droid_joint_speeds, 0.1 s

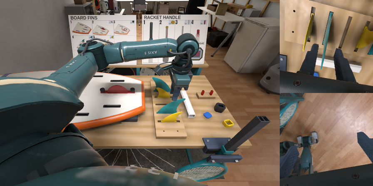R joints -21 124 28 91 122 -92 16, 424 -416 327, 0 0 -100, 0 -100 0, 110. L joints 81 40 -77 98 -96 98 6, 476 178 148, 0 0 -100, 77 63 0, 30. Torso joints 375. Base. Head 39 43. Camera 94 52 508, 57 46 -68, 63 -78 0

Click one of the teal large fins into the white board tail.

[0.00, 0.00, 0.00, -0.01, 0.00, 0.00, 0.00, 0.00, -0.07, 0.00, -0.03, -0.01, -0.06, -0.07, -0.01, 0.73, -0.001, 0.000, 0.000, 0.00, 0.00, 0.00]
